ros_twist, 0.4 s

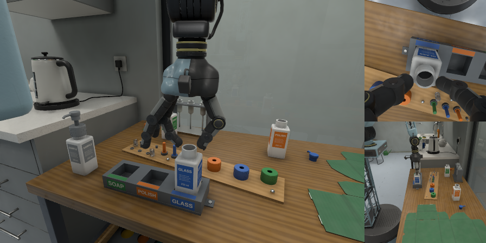R 492 -78 168, 2 1 -100, -15 99 1, 33, tips 0 -30 175, 30 95 176, 0 26 177, -30 94 176. Base. Camera 130 -193 339, 89 33 -32, 35 -94 0

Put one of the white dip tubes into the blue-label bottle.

twist: {linear: {x: -0.001, y: 0.000, z: 0.028}, angular: {x: 0.00, y: 0.00, z: 0.00}}
gripper: {position: 0.045}
thumb: {thumb_x: 0.000, thumb_y: -0.010, thumb_z: 0.000}
index: {index_x: 0.000, index_y: 0.060, index_z: -0.037}
middle: {middle_x: 0.000, middle_y: 0.014, middle_z: 0.000}
ring: {ring_x: 0.000, ring_y: 0.062, ring_z: -0.037}
cmd_vel: {linear: {x: 0.000, y: 0.000}, angular: {z: 0.000}}
